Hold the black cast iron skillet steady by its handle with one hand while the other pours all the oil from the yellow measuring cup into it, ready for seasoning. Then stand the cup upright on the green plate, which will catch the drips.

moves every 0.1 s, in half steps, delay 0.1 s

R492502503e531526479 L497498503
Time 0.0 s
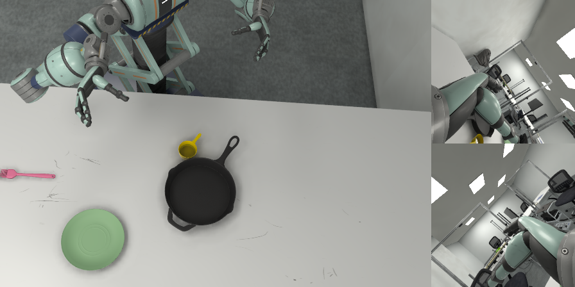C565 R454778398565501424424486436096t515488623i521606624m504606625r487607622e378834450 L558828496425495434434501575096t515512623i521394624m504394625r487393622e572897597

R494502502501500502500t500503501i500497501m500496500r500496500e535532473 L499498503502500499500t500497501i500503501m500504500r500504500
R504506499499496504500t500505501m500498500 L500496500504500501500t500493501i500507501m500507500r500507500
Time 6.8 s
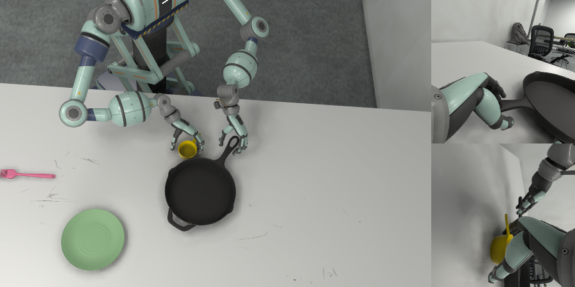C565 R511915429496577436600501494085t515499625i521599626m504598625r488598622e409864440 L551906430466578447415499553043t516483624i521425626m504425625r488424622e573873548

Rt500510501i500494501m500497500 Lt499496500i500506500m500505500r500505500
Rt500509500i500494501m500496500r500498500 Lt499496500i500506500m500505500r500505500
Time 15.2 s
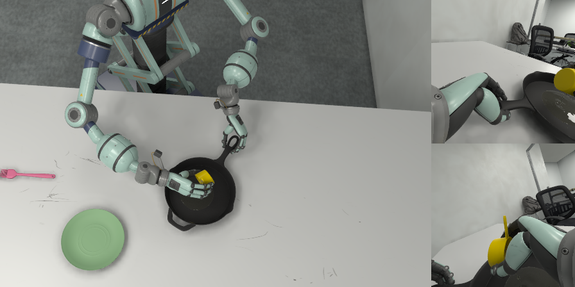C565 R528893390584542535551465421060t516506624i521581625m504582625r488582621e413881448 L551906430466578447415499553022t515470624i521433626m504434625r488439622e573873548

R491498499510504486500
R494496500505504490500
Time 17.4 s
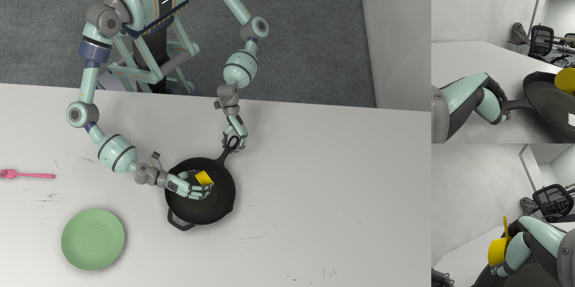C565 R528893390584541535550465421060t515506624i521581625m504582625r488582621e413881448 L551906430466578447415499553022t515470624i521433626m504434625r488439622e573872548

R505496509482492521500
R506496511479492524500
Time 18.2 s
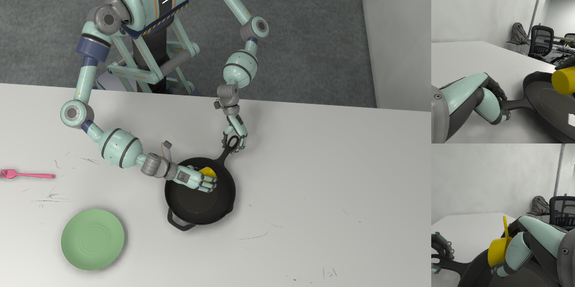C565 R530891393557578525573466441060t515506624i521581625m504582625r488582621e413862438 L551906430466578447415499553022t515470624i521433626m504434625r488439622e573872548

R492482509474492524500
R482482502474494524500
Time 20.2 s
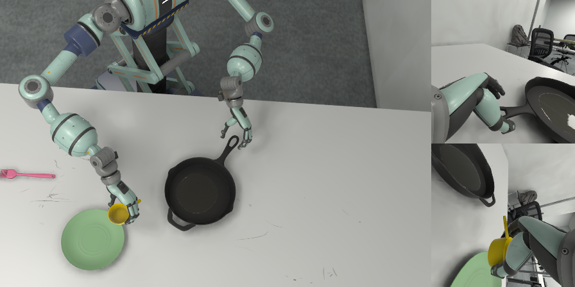C565 R452892354475582448589498454060t515506624i521581625m504582625r488582621e382840447 L555895435467578447415500553062t515492624i521415626m504415626r488414622e579867552

R417542454488506515500 L516426528
R427544459492506507500 L513428525500502500500
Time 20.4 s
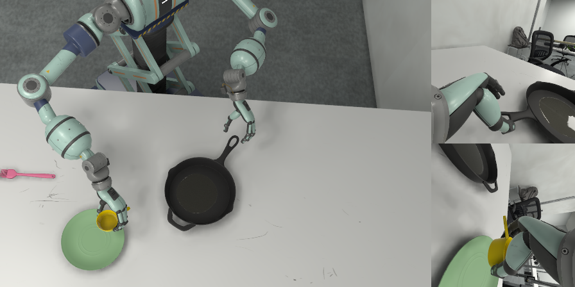C565 R443896348469578445588501452060t515506624i521581625m504582625r488582621e381841447 L557887438467578447415500553062t515492624i521415626m504415626r488414622e582863554

R438544466496506501500e523518486 L512430523
R452542476498506501500 L509440520
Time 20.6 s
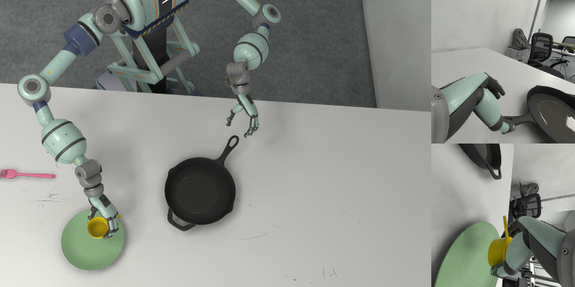C565 R437900345468577445587501450060t515506624i521581625m504582625r488582621e381841448 L558881440466578447415500553062t515492624i521415626m504415626r488414622e584861555

R467534484 L505454515
R481528494 L504470511500500500500
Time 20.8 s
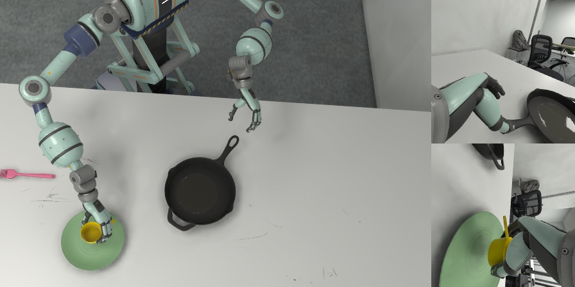C565 R432905342467576445586501449060t515506624i521581625m504582625r488582621e382843447 L559874442466578447415500553062t515492624i521415626m504415626r488414622e586857556

R492518501 L503480508
R497510505 L499490504
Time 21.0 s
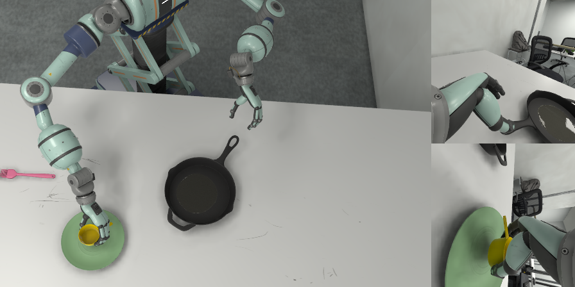C565 R431908341467576445586501449060t515506624i521581625m504582625r488582621e383843447 L560872443466578447415500553062t515492624i521415626m504415626r488414622e587856557

R499502504
R499498503
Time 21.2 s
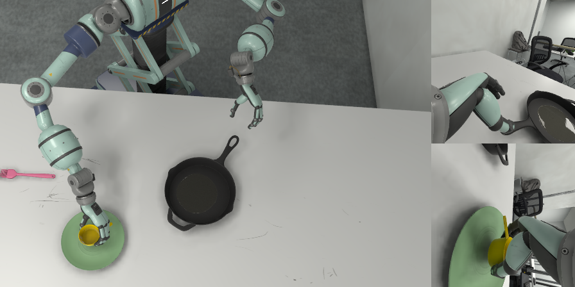C565 R431908341467576445586501449060t515506624i521581625m504582625r488582621e383843447 L560872443466578447415500553062t515492624i521415626m504415626r488414622e587856557

hold
Rt498514500i499498500m501494499r501497500
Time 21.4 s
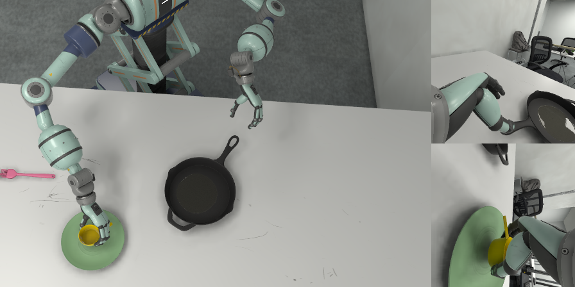C565 R431908341467576445586501449060t515506624i521581625m504582625r488582621e383843447 L560872443466578447415500553062t515492624i521415626m504415626r488414622e587856557

R499502504t498512500i499499500
R499506504t498511500i499500500m501495499
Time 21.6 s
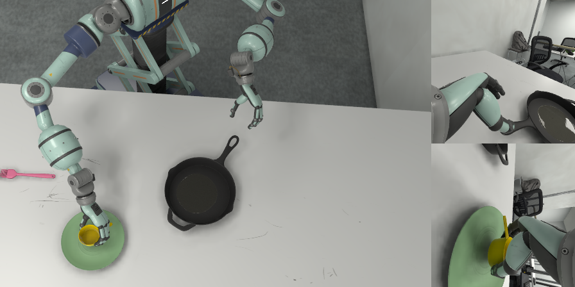C565 R431908341467576445586501449060t515506624i520581625m505582625r488583621e383844447 L560872443466578447415500553062t515492624i521415626m504415626r488414622e587856557

R499510504t498510500m500494499r500498500
R499510504t498509500
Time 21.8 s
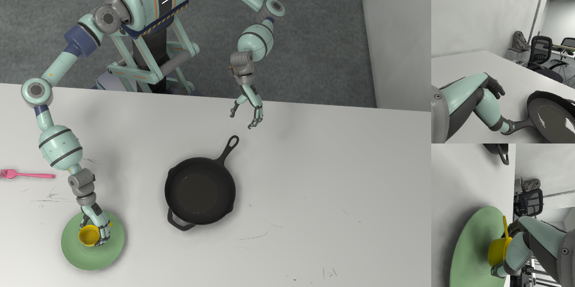C565 R431910341467576445586501449061t515506624i520582625m505583625r488583621e383844447 L560872443466578447415500553062t515492624i521415626m504415626r488414622e587856557

R499510504
R499508504t499509500i500501500
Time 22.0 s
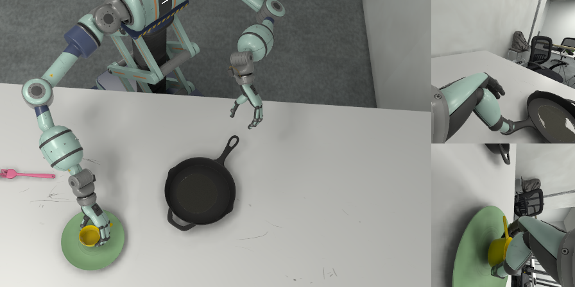C565 R431911341467576445586501449061t514506624i520582625m504582625r488583621e383844446 L560872443466578447415500553062t515492624i521415626m504415626r488414622e587856557

R499508504
R497508503t499508500
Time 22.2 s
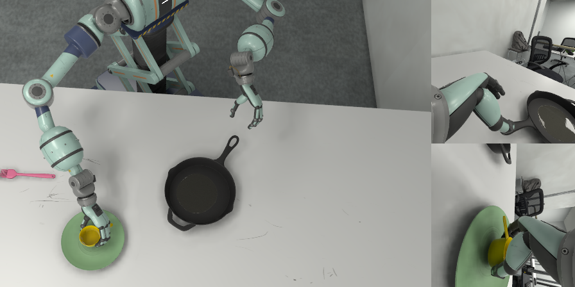C565 R431912341467576445586501449062t514506624i520583625m504583625r488583621e384845446 L560872443466578447415500553062t515492624i521415626m504415626r488414622e587856557

R497508503i501499500m500495500r500499500
R499508504
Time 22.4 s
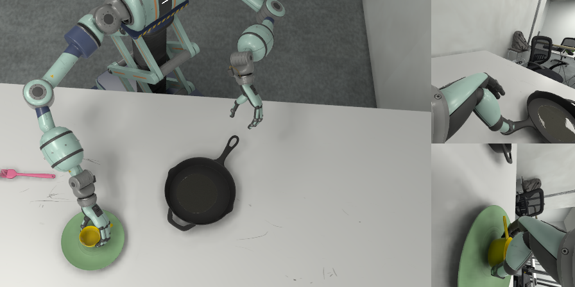C565 R431913341467576445586501449062t514506624i520583625m504583625r488583621e384845446 L560872443466578447415500553062t515492624i521415626m504415626r488414622e587856557

R499508504
R499498504
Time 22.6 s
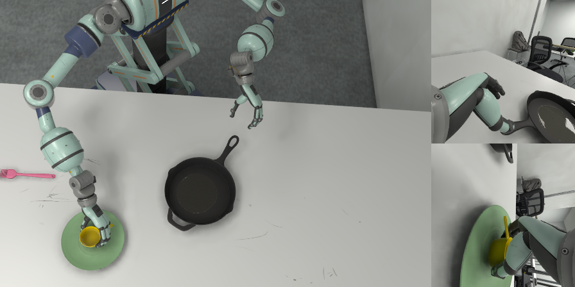C565 R431914341467576445586500449061t514506624i521582625m504583625r488583621e384846446 L560872443466578447415500553062t515492624i521415626m504415626r488414622e587856557

hold
hold
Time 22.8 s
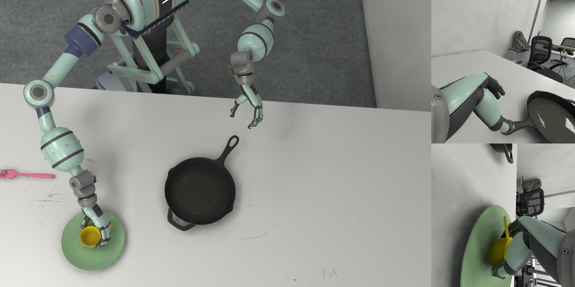C565 R431913341467576445586501449061t514506624i521582625m504583626r488583621e384846446 L560872443466578447415500553062t515492624i521415626m504415626r488414622e587856557

hold
hold
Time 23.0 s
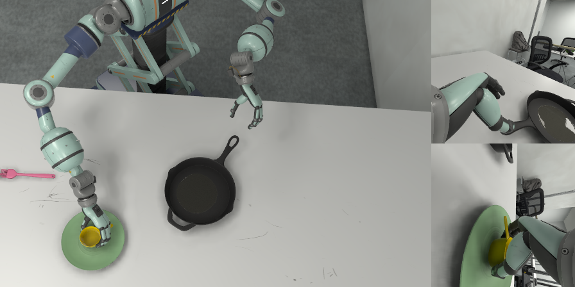C565 R431913341467576445586501449061t514506624i521582625m504583626r488583621e384846446 L560872443466578447415500553062t515492624i521415626m504415626r488414622e587856557

hold
Rt501507500m500496499
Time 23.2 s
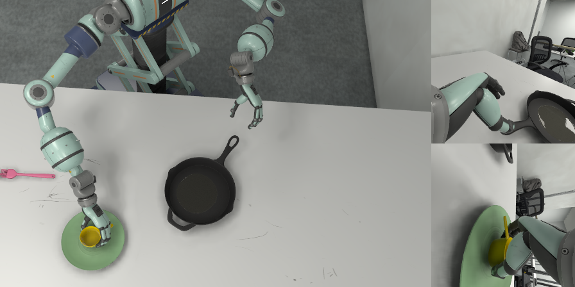C565 R431913341467576445586501449061t514506624i521582625m504583626r488583621e384846446 L560872443466578447415500553062t515492624i521415626m504415626r488414622e587856557

Rt500503500m500498500r500499500
Rt499500500m500501500r500501500
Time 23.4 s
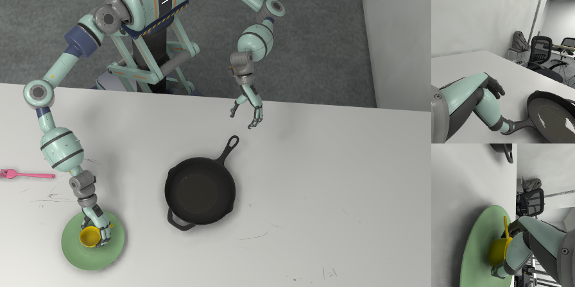C565 R431913341467576445586501449062t514506624i521582625m504583625r487583621e384846446 L560872443466578447415500553062t515492624i521415626m504415626r488414622e587856557

Rt499499500i500501500
Ri500502500m500501500r500501500
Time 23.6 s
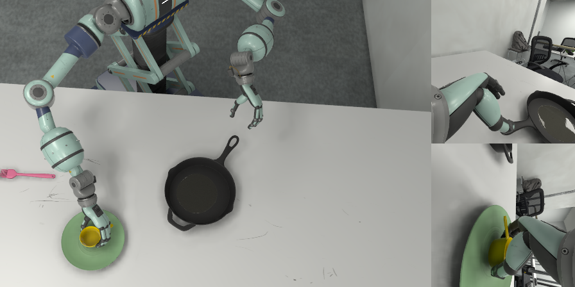C565 R431913341467576445586501449063t514505624i521582625m504584626r487584621e384846446 L560872443466578447415500553062t515492624i521415626m504415626r488414622e587856557

Rt500499500m500501500r500501500
Rt500498500i500503500m500502500r500503500
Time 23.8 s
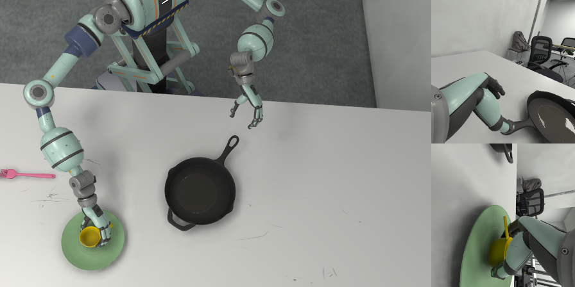C565 R431913341467576445586501449065t514504624i521584625m504585626r487585621e384846446 L560872443466578447415500553062t515492624i521415626m504415626r488414622e587856557

Rt500494500i500507500m500507500r500507500
Rt501494500i500509500m500508500r500509500
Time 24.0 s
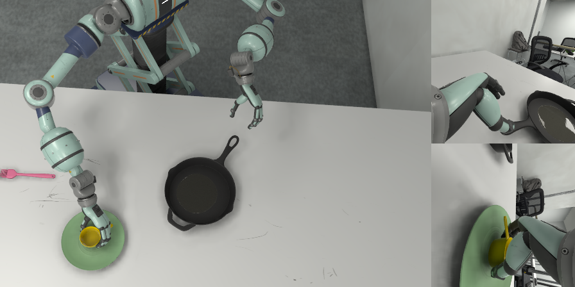C565 R431913341467576445586501449069t514502624i521586625m504587626r487587622e384846446 L560872443466578447415500553062t515492624i521415626m504415626r488414622e587856557

Rt501497500
R497498505t501501500i500503500r500502500
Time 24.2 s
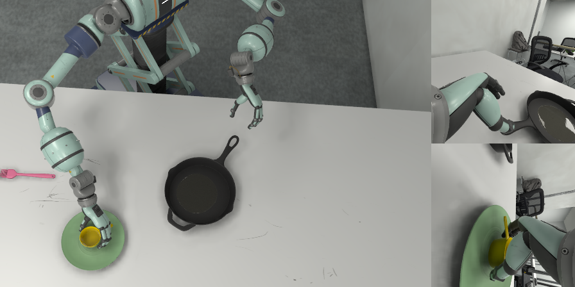C565 R431913341467576445586501449078t514499624i521592625m504592626r487593622e384846446 L560872443466578447415500553062t515492624i521415626m504415626r488414622e587856557

R498492507t501498500i500504500m500504500r500504500
R501484508t500494500i500507500m500507500r500507500
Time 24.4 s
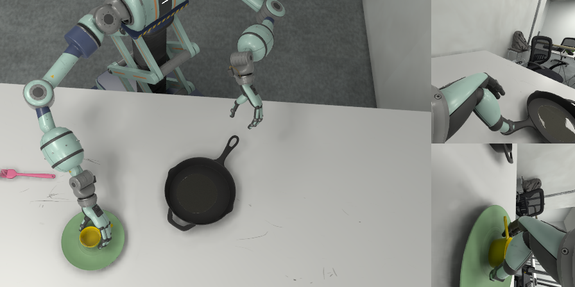C565 R431913342467576445586501449079t515499624i521593626m504593626r487594622e384845446 L560872443466578447415500553062t515492624i521415626m504415626r488414622e587856557

R505470513t500493500i500507500m500508500r500508500
R508456518i500505500
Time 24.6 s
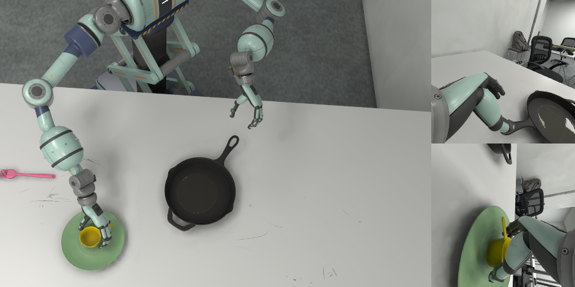C565 R432910342467576445586501449090t515494624i521599625m504599626r487600622e382844447 L560872443466578447415500553062t515492624i521415626m504415626r488414622e587856557

R512436523
R513420527
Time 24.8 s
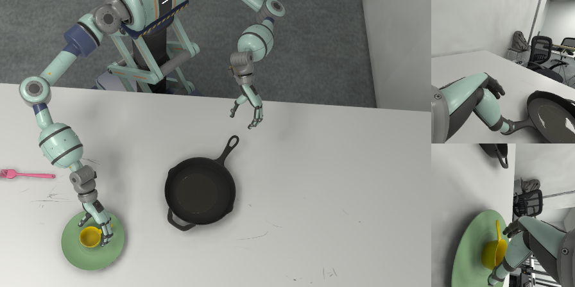C565 R433903345467576445586500449094t515492624i521601625m504601626r487602622e380841448 L560872443466578447415500553062t515492624i521415626m504415626r488414622e587856557

R512416530
R513414527
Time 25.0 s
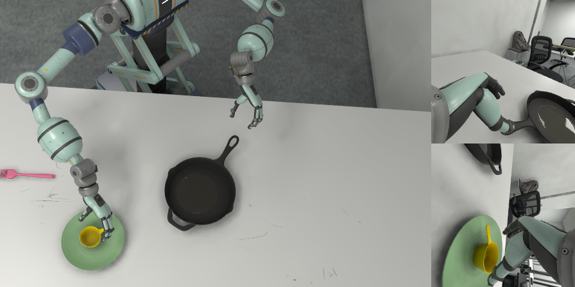C565 R435894348467576445586500449094t515492624i521601626m504601626r487602622e378838450 L560872443466578447415500553062t515492624i521415626m504415626r488414622e587856557

R510426522
R508438518
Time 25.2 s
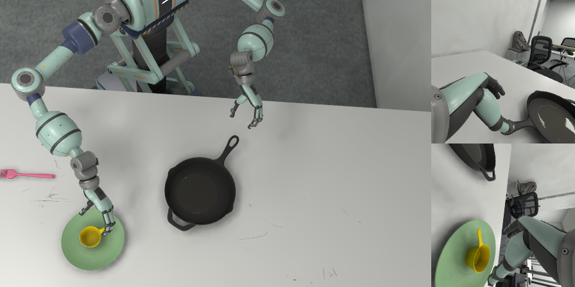C565 R436886350467576445586500449094t515492624i521601626m504601626r487602622e376836451 L560872443466578447415500553062t515492624i521415626m504415626r488414622e587856557

R505456513
R501474508
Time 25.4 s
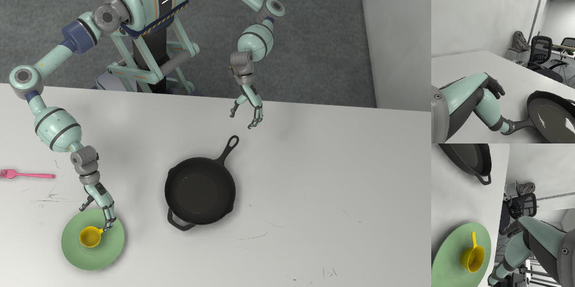C565 R437881351467576445586500449094t515492624i521601626m504601626r487602622e375835451 L560872443466578447415500553062t515492624i521415626m504415626r488414622e587856557

R499486504
hold
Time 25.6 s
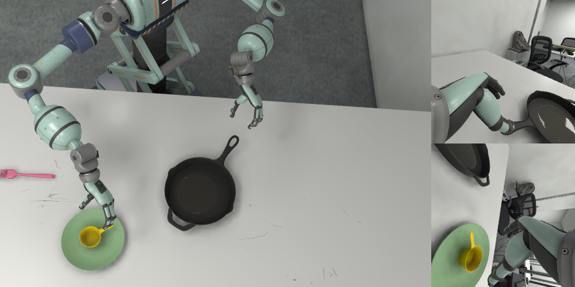C565 R437879352467576445586500449094t515492624i521601626m504601626r487602622e375834452 L560872443466578447415500553062t515492624i521415626m504415626r488414622e587856557

hold
hold
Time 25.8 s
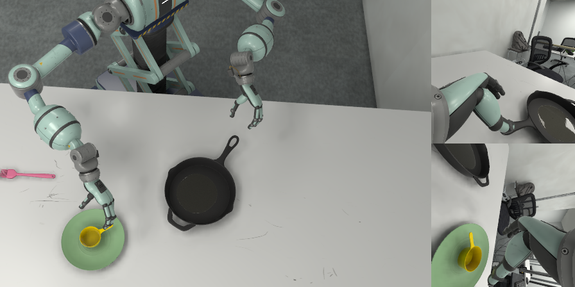C565 R437879352467577445586500449094t515492624i521601626m504601626r487602622e375834452 L560872443466578447415500553062t515492624i521415626m504415626r488414622e587856557

hold
hold
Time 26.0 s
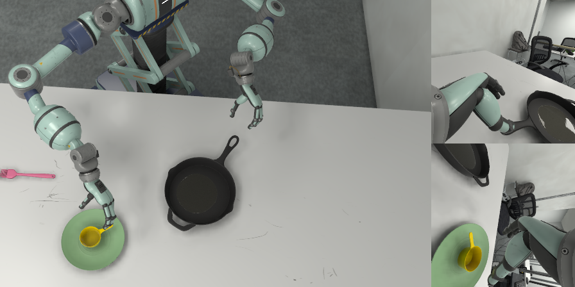C565 R437879352467576445586500449094t515492624i521601626m504601626r487602622e375834452 L560872443466578447415500553062t515492624i521415626m504415626r488414622e587856557

R499500503
hold
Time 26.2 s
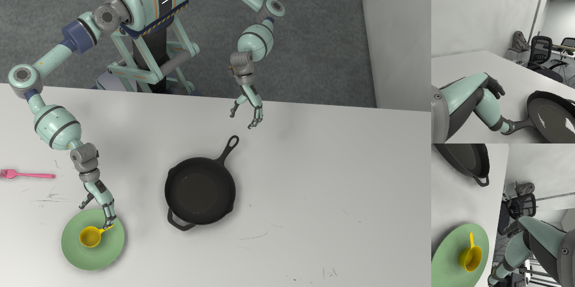C565 R437879352467576445586500449094t515492624i521601626m504601626r487602622e375834452 L560872443466578447415500553062t515492624i521415626m504415626r488414622e587856557

hold
hold
